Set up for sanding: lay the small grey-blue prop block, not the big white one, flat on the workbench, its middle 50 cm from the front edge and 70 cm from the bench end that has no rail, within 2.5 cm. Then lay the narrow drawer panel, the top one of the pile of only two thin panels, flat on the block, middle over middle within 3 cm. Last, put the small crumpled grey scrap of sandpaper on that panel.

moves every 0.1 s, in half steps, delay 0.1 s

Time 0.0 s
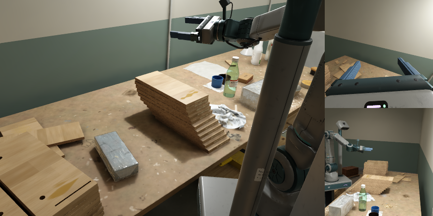C530 R513553475412506547545478587110e590522368

hold
R496512497496502497500
R489528492490504494500
R476552483481508489500
R468570475473512484500
R460584468469516482500
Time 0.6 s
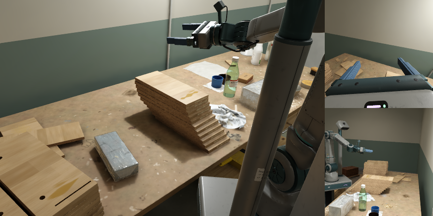C530 R510560473414515549547484587110e590522367

R457590461468518480500
R454594455467518478500
R452592447468520480500
R457576452474518484500
R468554460483514488500
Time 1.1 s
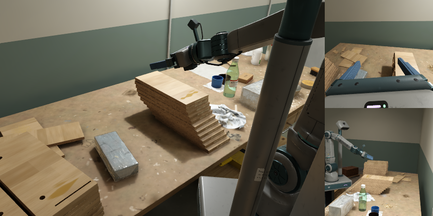C530 R498583462427543554559498581110e589522366

R477538471489510490500
R481532474489508492500
R479530475490508494500e501498521
R475536467490510494500e500498527
R462552449490514489500e484498532
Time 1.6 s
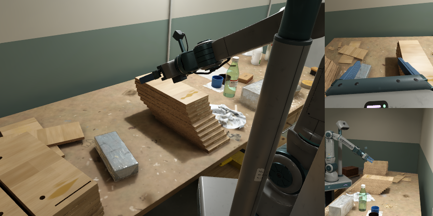C530 R493591456435552555565501576110e589522369

R451570435489518487500
R444584434490520489500
R444592443492520493500
R447596450495518494500
R448600456496516495500
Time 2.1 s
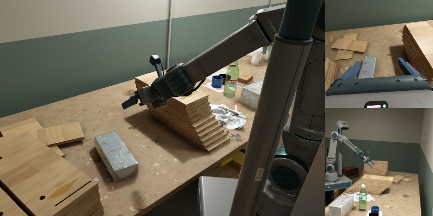C530 R480611440450563560577501564110e578522379

R450602462496516497500
R450602466499514498500
R455600471500512500500
R462588476502510499500
R472568483500508500500
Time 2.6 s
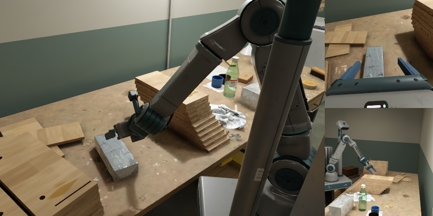C530 R468636432459565564584501554110e551530394

R479546488500506500500
R491522495
hold
hold
R502500499
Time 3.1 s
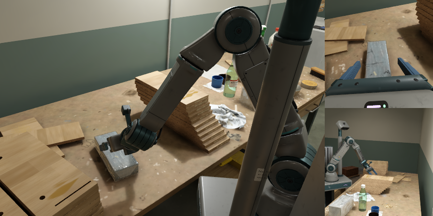C530 R464644430461564566586500550110e540537398

hold
R492508506
R484520517
R477536522
R481546520500498500500
R487546515
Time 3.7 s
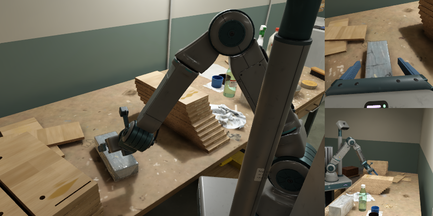C530 R462647432461565566586500551110e536539400

R494540510
R497526504
hold
hold
R500498500500500500460
